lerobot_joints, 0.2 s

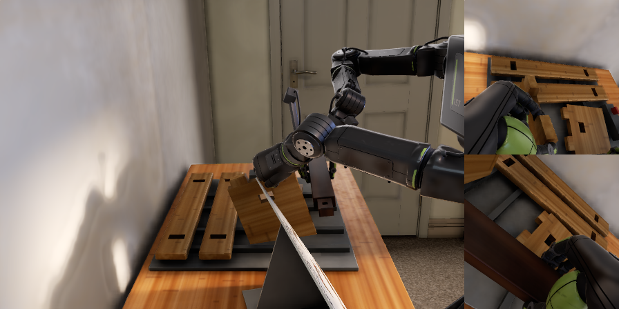R joints 86 42 -103 123 47 -77 92, 430 -121 116, -11 1 -99, 99 -3 -11, 48, tips 16 15 124, 21 79 125, 4 78 125, -13 77 122, -28 76 109. L joints 68 46 -66 88 -82 50 -125, 562 96 234, -23 -81 -54, -95 6 31, 21, tips 14 -22 124, 14 -71 125, 6 -45 63, -10 -43 56, -22 -42 51. Torso joints 451. Base. Camera 625 1031 599, 4 -94 -33, -100 -2 -6
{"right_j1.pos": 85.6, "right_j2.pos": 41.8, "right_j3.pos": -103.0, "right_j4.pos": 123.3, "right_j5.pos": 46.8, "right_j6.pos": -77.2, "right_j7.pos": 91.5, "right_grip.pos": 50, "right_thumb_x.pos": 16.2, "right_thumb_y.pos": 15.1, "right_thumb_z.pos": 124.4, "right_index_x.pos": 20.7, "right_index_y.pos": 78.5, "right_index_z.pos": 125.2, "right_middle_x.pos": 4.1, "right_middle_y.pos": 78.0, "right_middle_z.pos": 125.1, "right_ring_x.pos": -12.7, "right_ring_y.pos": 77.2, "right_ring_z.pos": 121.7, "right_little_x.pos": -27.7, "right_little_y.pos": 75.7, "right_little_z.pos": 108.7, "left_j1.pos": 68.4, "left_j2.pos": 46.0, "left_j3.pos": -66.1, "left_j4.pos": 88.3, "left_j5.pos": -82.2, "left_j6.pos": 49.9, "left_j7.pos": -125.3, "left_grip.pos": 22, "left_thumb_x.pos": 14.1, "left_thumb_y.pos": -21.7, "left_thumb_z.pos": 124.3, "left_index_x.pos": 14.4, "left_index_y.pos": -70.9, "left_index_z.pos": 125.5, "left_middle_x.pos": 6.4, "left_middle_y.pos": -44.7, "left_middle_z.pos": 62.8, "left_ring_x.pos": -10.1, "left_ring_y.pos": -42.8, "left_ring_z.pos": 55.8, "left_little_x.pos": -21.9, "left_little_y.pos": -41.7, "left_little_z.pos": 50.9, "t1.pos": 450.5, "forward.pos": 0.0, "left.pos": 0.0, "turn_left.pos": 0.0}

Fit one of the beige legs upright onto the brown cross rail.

{"right_j1.pos": 88.1, "right_j2.pos": 42.9, "right_j3.pos": -102.3, "right_j4.pos": 123.1, "right_j5.pos": 51.1, "right_j6.pos": -76.9, "right_j7.pos": 89.2, "right_grip.pos": 34, "right_thumb_x.pos": 14.8, "right_thumb_y.pos": 43.5, "right_thumb_z.pos": 117.6, "right_index_x.pos": 20.7, "right_index_y.pos": 63.5, "right_index_z.pos": 123.2, "right_middle_x.pos": 4.7, "right_middle_y.pos": 69.0, "right_middle_z.pos": 123.1, "right_ring_x.pos": -11.9, "right_ring_y.pos": 72.4, "right_ring_z.pos": 120.6, "right_little_x.pos": -27.7, "right_little_y.pos": 73.7, "right_little_z.pos": 108.7, "left_j1.pos": 66.2, "left_j2.pos": 52.7, "left_j3.pos": -65.5, "left_j4.pos": 97.0, "left_j5.pos": -82.3, "left_j6.pos": 48.5, "left_j7.pos": -123.1, "left_grip.pos": 7, "left_thumb_x.pos": 16.7, "left_thumb_y.pos": -40.8, "left_thumb_z.pos": 119.4, "left_index_x.pos": 17.6, "left_index_y.pos": -50.4, "left_index_z.pos": 120.1, "left_middle_x.pos": 6.4, "left_middle_y.pos": -44.7, "left_middle_z.pos": 62.7, "left_ring_x.pos": -10.6, "left_ring_y.pos": -42.3, "left_ring_z.pos": 56.1, "left_little_x.pos": -21.3, "left_little_y.pos": -41.1, "left_little_z.pos": 51.6, "t1.pos": 449.3, "forward.pos": 0.0, "left.pos": 0.0, "turn_left.pos": 0.0}
